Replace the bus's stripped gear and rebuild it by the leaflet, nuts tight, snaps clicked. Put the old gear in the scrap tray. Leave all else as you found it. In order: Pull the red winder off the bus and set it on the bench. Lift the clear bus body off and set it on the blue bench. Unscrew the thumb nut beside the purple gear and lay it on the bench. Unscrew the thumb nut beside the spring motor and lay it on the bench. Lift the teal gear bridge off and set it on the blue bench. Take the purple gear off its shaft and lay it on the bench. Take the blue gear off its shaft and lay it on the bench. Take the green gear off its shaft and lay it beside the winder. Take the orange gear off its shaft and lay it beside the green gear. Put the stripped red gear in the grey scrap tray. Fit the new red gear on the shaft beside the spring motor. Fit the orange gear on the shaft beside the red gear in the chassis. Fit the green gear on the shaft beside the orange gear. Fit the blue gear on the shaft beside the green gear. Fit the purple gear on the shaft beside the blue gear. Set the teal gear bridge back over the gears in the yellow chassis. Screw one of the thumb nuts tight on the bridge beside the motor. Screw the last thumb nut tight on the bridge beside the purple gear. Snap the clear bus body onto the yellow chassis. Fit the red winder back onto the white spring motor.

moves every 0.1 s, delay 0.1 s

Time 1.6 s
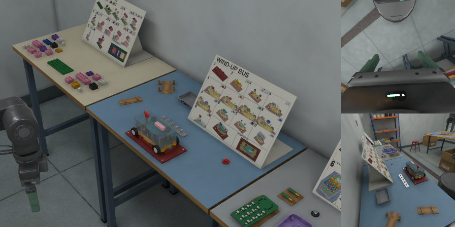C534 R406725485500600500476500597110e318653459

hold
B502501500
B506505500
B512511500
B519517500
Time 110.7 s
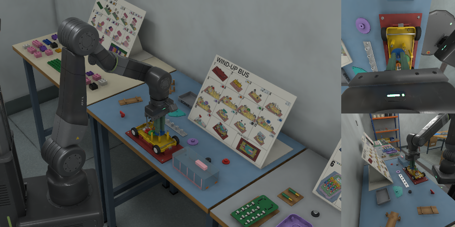C534 R485774626500600500427500431012e422656590

R511469495
R525478490
R538490486
R551498482
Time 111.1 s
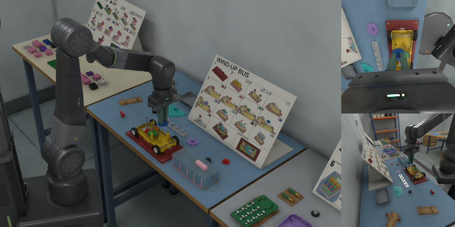C534 R490762624501600500427501431012e420655587

R558500479
R556506478
R549513481
R535528487
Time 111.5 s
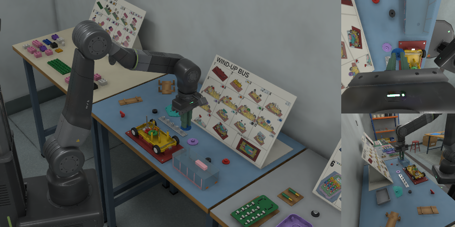C534 R513762616500600500427500431012e436660591

R521542492
R509549496
R502546499
R499533500
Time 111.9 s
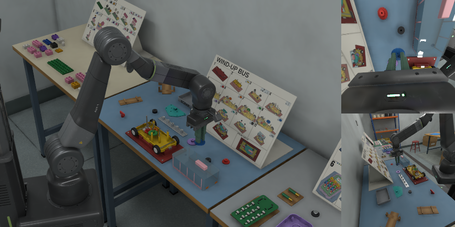C534 R524778612500600500427500431012e450667595

R498518500
R498508499
R499503500500500500510
R500501500500500500509
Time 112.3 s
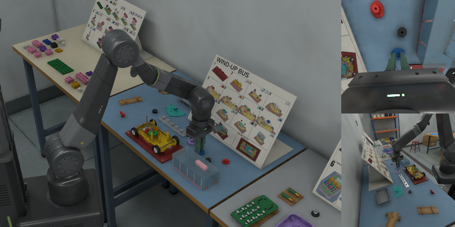C534 R524788612500600500427500431012e454670597

hold
hold
hold
hold
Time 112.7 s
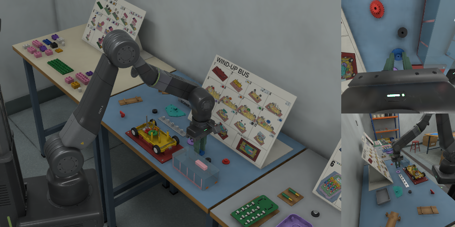C534 R524789612500600500427500431021e455670597

hold
hold
R499490500
R499479500
R498464500
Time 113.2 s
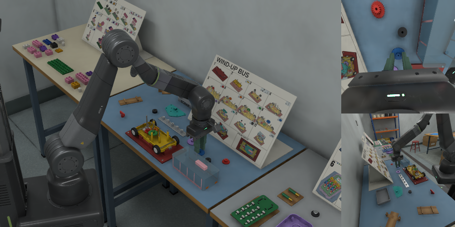C534 R524786612500600500427500431021e454670597

R495454500
R485453504500501500500
R473461509500502500500
R460476513500504501500
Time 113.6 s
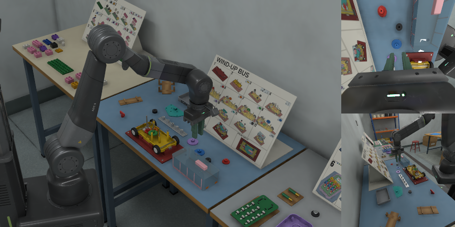C534 R521770613501600500427500432021e444664593

R451488515500505501500
R446496517500505500500
R444499518500505500500
R447500517500504501500
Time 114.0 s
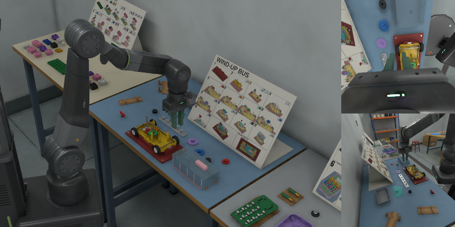C534 R499763620501600500422500437021e428657589

R452501516500504501500
R462506512501503500500
R473513508501502500500
R486521504
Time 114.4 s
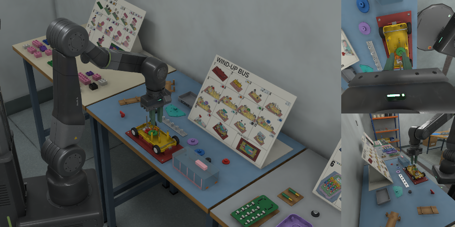C534 R480765626501600500419501441021e416655585

R495526502500501501500
R499523501
R500515500
R500507499
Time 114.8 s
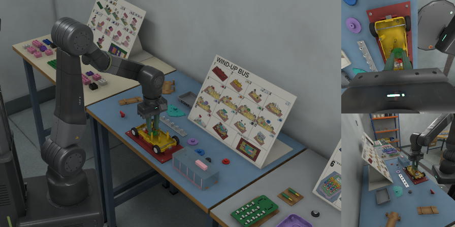C534 R478775627500600500418500442021e419656589

R500503499500500500479
hold
hold
hold
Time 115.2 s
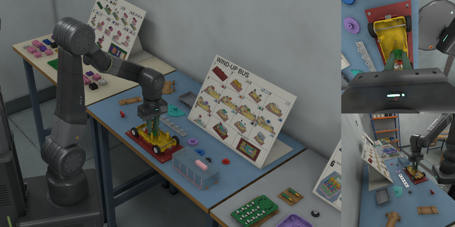C534 R478776627500600500418500442013e420656590

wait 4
R499491500
R499480500
R499469500
R497464502
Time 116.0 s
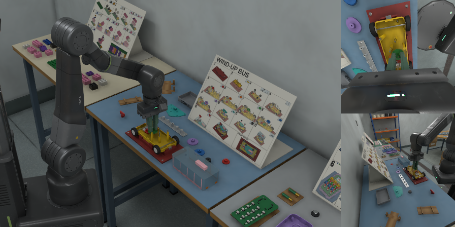C534 R478772627500600500418500442012e418655588

R491471511
R483482520
R474492532
R468497540
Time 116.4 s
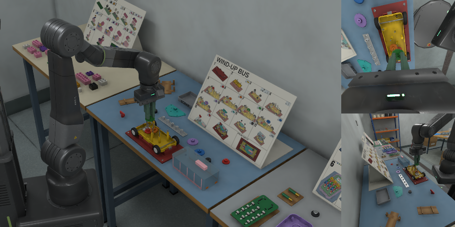C534 R474761632500600500418500442012e412654583

R465500544
R465503543
R468512539
R473523533
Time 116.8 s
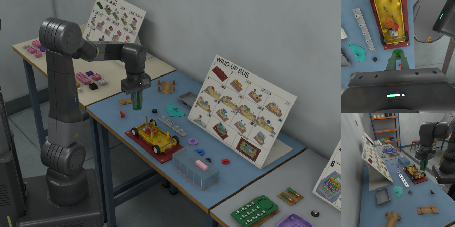C534 R460760649500600499418500442012e410654588

R483537521
R492547510
R497547503
R499541500
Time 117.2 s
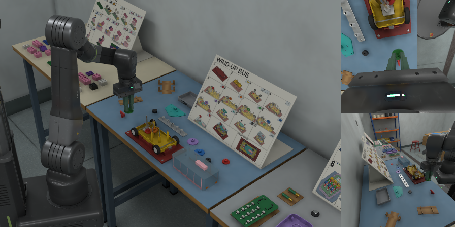C534 R452775659500600499418499442012e413657600

R500528499
R501516498
R500506499
R500502499501500500510
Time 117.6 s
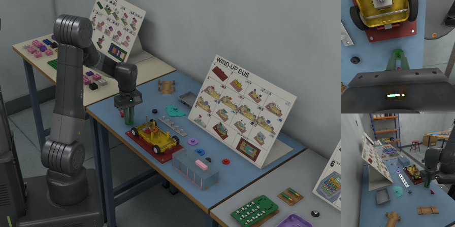C534 R452788660500600500418500442012e416660609

R500501499500500500509
hold
hold
hold
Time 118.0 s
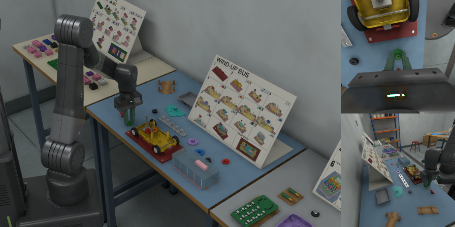C534 R452788660500600500418500442022e416661609

hold
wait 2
R500488499
R500475499
R500459499
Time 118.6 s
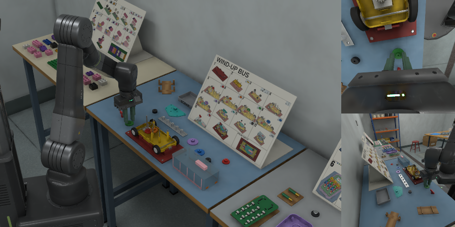C534 R452785660500600500418500442021e416660608

R502448497501499500500
R511448488501498500500
R522456478500496500500
R533473468499495500500
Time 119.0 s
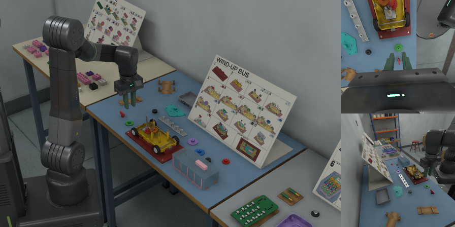C534 R455765656500600501420501440021e411656594

R539489461499494500500
R542498458500493500500
R540502460500493499500
R531511469499495499500
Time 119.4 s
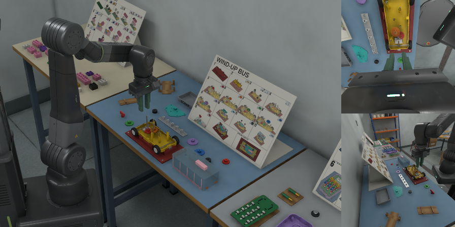C534 R471760641499600501426500433021e412654587

R521521479499496499500
R511532489
R503536496
R500529499500500500500
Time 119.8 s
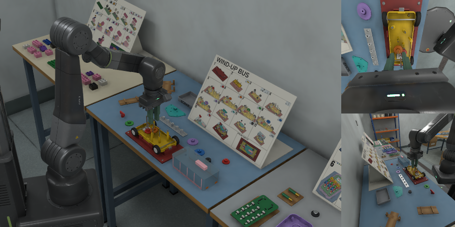C534 R479770633500600500429500430021e418655589

R500518500
R500509499
R499503499500500500479
R499500499
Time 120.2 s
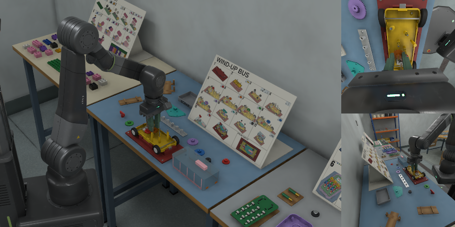C534 R479777633500600500429500430021e422657594

hold
R500500500
hold
hold
hold
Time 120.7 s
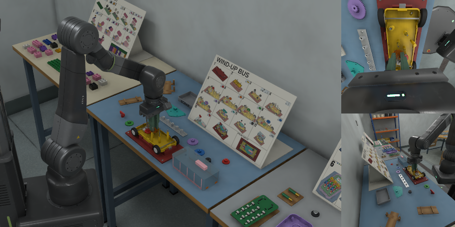C534 R479777633500600500429500430012e422657594

hold
R500491499
R500481499
R499468500
R498462502
R495468510
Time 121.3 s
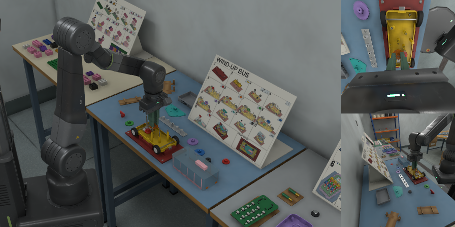C534 R479770633500600500429500430012e419656590

R491479521
R487490535
R483496544500500500500
R480500550
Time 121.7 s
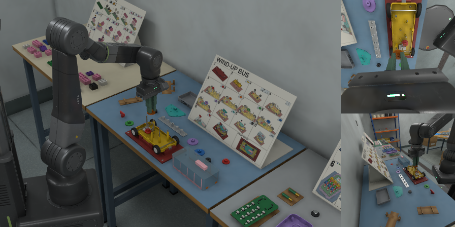C534 R475760642500600500429500430012e415655589

R480503551
R482512546
R485523538
R490537524
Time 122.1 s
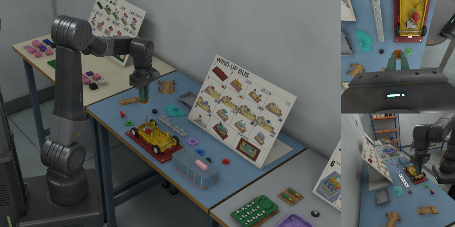C534 R467762663500600499429500430012e417658600

R495546512
R499547503
R500540500
R500527498
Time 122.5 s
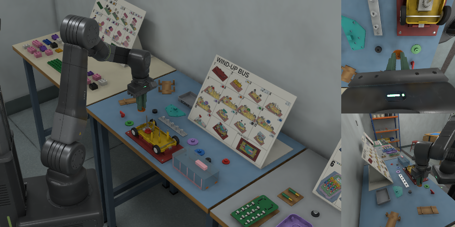C534 R464780670500600500429500430012e421663613

R500515499
R500506499
R499502499500500500510
R499500499500500500509
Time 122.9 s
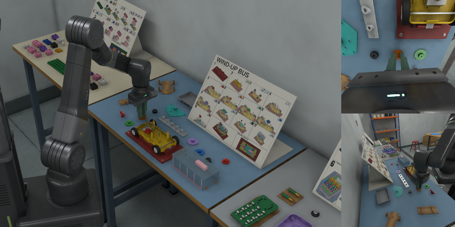C534 R465788670500600500429500430012e423665618

hold
R500500499
hold
hold
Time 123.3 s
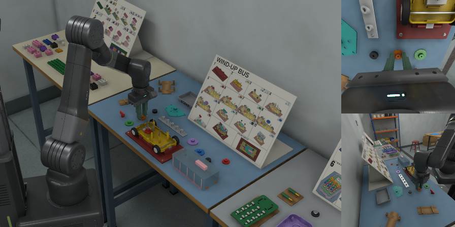C534 R464788670500600500429500430021e423665618

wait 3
R500490499
R500478499
R499460499
R500448498
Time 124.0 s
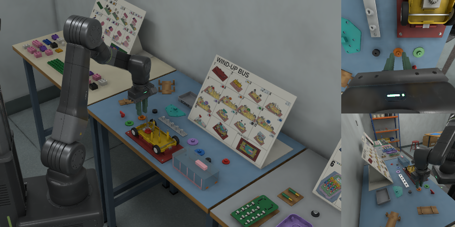C534 R465782670500600500429500430021e422664615

R501445491
R503451482500499500500
R507465468500498500500
R511480455500498500500
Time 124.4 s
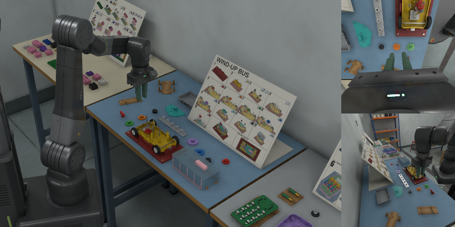C534 R465761665500600501430501429021e417658602

R513492445500497500500
R513498442500497500500
R511502449499497500500
R509508459499498500500
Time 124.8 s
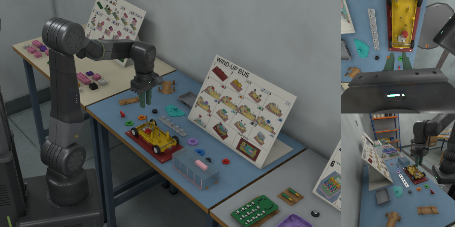C534 R471757642500600501432501426021e413655587

R506520474
R503532487
R501539496
R500538499
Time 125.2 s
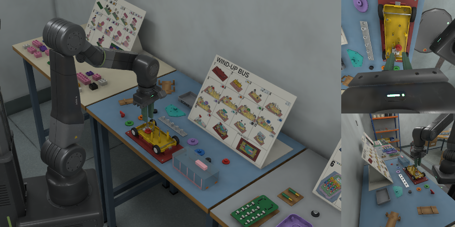C534 R473767633500600500433500425021e414654586

R500529499
R500517499
R499508499
R499503500500499500479
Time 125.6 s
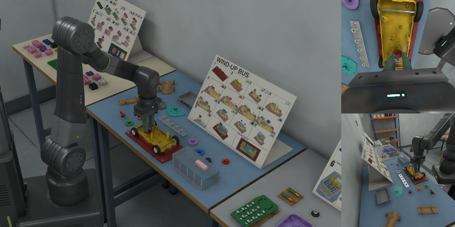C534 R473778633500600500433500425021e419656592

hold
hold
R500500499
hold
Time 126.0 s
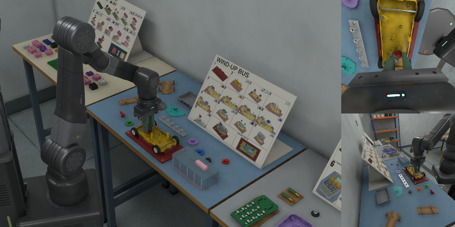C534 R473779633500600500434500425015e420656593

hold
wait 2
R500490499
R500479499
R500463499
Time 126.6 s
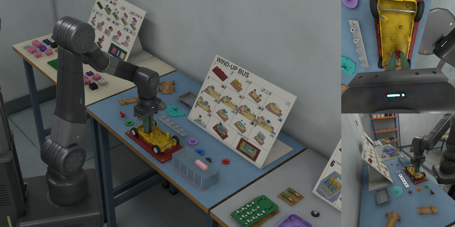C534 R473777633500600500434500425012e419656592

R500453501
R502455504500502500500
R505466511500505500500
R510481523500509500500
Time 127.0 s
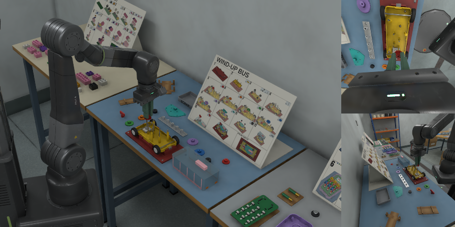C534 R474760634500600500433500426012e412654584

R516492535500514500500
R521499546500518500500
R524500552500520500500
R525500555500521500500
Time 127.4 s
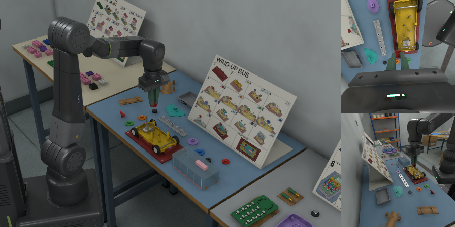C534 R480755648500600500420500440012e418656592

R526500555501522500500
R526500554501522500500
R525499554501522500500
R527499554501522499500
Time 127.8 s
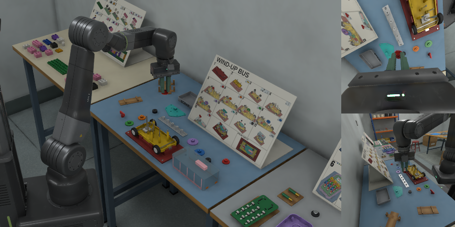C534 R491755672500600499405500468012e429664611

R529499551501522499500
R533500546501521500500
R536502540501520500500
R533511531501516500500
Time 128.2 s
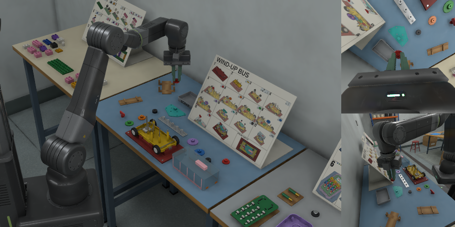C534 R503755694500600500400500500012e440677629

R526522521501512499500
R516534511500507499500
R507540504500503500500
R501535500
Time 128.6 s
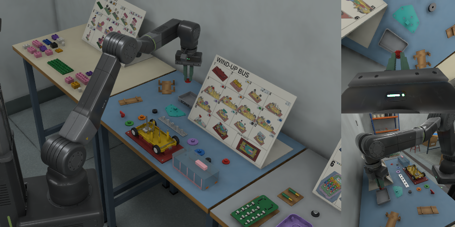C534 R515764704500600500402500519012e450691640

R499524499
R499512499
hold
hold
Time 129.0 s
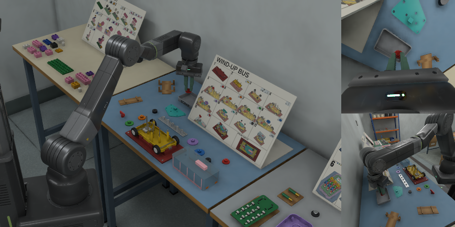C534 R515776705500600500402500519012e451695642

hold
R499499499
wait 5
R499498498
hold
hold
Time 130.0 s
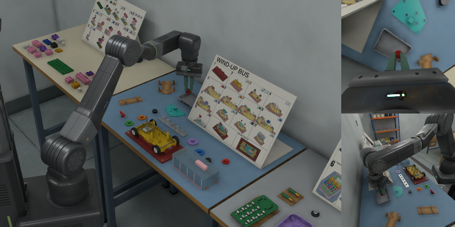C534 R515776705500600500402500519012e451694641

hold
R499506500
R500513500500501499500
R500521499
R499523499
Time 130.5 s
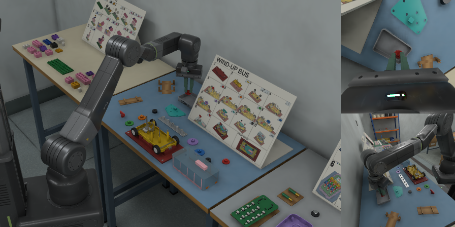C534 R515779705500600500402500520012e451695642

R499518499501500500500
R499511499
R500505499
R500502499500500500510
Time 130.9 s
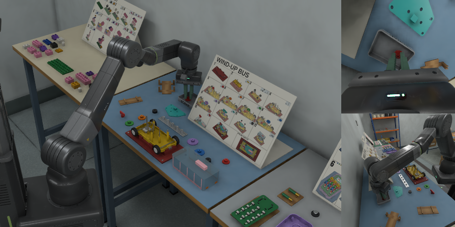C534 R515787705500600500402500520012e452697643

R499500499500500500509
hold
hold
hold
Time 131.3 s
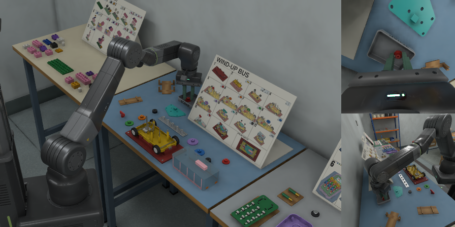C534 R515788705500600500402500520021e452698643

R500498499
hold
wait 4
R499489499
R498478498
